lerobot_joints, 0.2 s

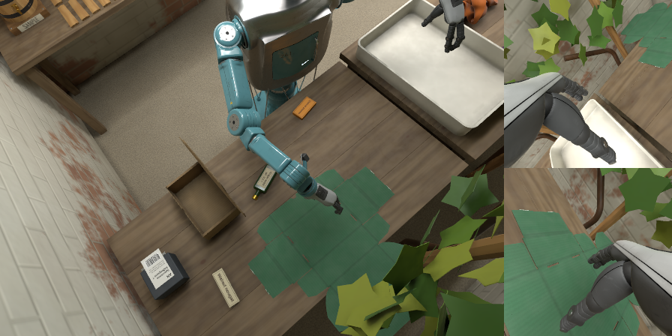R joints 80 19 -37 51 57 -74 -22, 714 -200 883, -2 -1 -100, 80 60 -2, 96, tips 15 -12 123, 21 106 124, 4 106 125. L joints 105 65 -44 116 83 -109 44, 463 327 1135, 0 0 -100, -100 0 0, 96, tips 15 12 123, 21 -106 124, 4 -106 125. Torso joints 211. Base. Camera 900 -430 1927, -37 6 -93, 43 89 -11
{"right_j1.pos": 80.3, "right_j2.pos": 18.9, "right_j3.pos": -37.4, "right_j4.pos": 50.8, "right_j5.pos": 57.2, "right_j6.pos": -73.6, "right_j7.pos": -22.5, "right_grip.pos": 100, "right_thumb_x.pos": 15.1, "right_thumb_y.pos": -12.0, "right_thumb_z.pos": 123.1, "right_index_x.pos": 21.2, "right_index_y.pos": 105.5, "right_index_z.pos": 124.3, "right_middle_x.pos": 4.1, "right_middle_y.pos": 106.3, "right_middle_z.pos": 125.3, "left_j1.pos": 104.9, "left_j2.pos": 64.9, "left_j3.pos": -43.8, "left_j4.pos": 115.5, "left_j5.pos": 83.2, "left_j6.pos": -108.6, "left_j7.pos": 43.8, "left_grip.pos": 100, "left_thumb_x.pos": 15.2, "left_thumb_y.pos": 11.9, "left_thumb_z.pos": 123.1, "left_index_x.pos": 21.2, "left_index_y.pos": -105.5, "left_index_z.pos": 124.3, "left_middle_x.pos": 4.1, "left_middle_y.pos": -105.8, "left_middle_z.pos": 125.3, "t1.pos": 211.1, "forward.pos": 0.0, "left.pos": 0.0, "turn_left.pos": 0.0}

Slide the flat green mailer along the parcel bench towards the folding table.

{"right_j1.pos": 79.6, "right_j2.pos": 18.9, "right_j3.pos": -37.5, "right_j4.pos": 50.5, "right_j5.pos": 57.1, "right_j6.pos": -72.7, "right_j7.pos": -22.9, "right_grip.pos": 85, "right_thumb_x.pos": 15.2, "right_thumb_y.pos": -0.6, "right_thumb_z.pos": 124.2, "right_index_x.pos": 21.2, "right_index_y.pos": 93.5, "right_index_z.pos": 125.5, "right_middle_x.pos": 4.1, "right_middle_y.pos": 93.9, "right_middle_z.pos": 125.3, "left_j1.pos": 104.8, "left_j2.pos": 61.7, "left_j3.pos": -50.0, "left_j4.pos": 117.3, "left_j5.pos": 80.3, "left_j6.pos": -104.3, "left_j7.pos": 48.0, "left_grip.pos": 85, "left_thumb_x.pos": 15.2, "left_thumb_y.pos": 0.5, "left_thumb_z.pos": 124.2, "left_index_x.pos": 21.2, "left_index_y.pos": -93.5, "left_index_z.pos": 125.5, "left_middle_x.pos": 4.1, "left_middle_y.pos": -93.4, "left_middle_z.pos": 125.3, "t1.pos": 211.2, "forward.pos": 0.0, "left.pos": -0.1, "turn_left.pos": 0.0}
